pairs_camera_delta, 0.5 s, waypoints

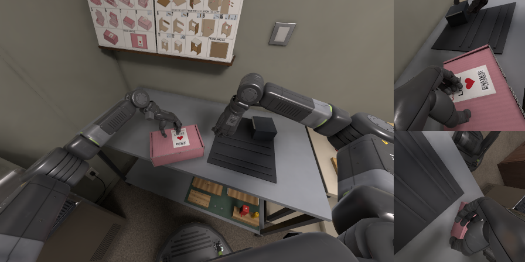R 117 -24 576, -13 -3 99, -26 97 0, 30, tips 15 24 124, 21 69 126, 4 69 125, -12 70 122, -28 72 109. L -124 12 642, 1 79 61, -88 29 -37, 47, tips 15 -17 124, 21 -77 125, 3 -80 126, -13 -78 121, -28 -80 109. Base. Head -12 44. Camera 1381, 1 -68 -73

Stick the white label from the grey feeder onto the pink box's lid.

R: position x=+1 y=+0 z=+0 grip=+1 thumb thumb_x=+0 thumb_y=+0 thumb_z=+0 index index_x=+0 index_y=+1 index_z=-1 middle middle_x=+0 middle_y=+0 middle_z=-1 ring ring_x=+0 ring_y=+0 ring_z=+0 little little_x=+0 little_y=+0 little_z=+0 | L: position x=+34 y=+0 z=+9 rotation rx=-0.4 ry=-0.5 rz=+0.4 grip=+1 thumb thumb_x=-1 thumb_y=+1 thumb_z=+0 index index_x=+0 index_y=+0 index_z=+1 middle middle_x=+1 middle_y=+3 middle_z=-1 ring ring_x=+0 ring_y=-1 ring_z=+0 little little_x=+0 little_y=+0 little_z=+0 | base forward=+0 left=+0 turn_left=+0.0
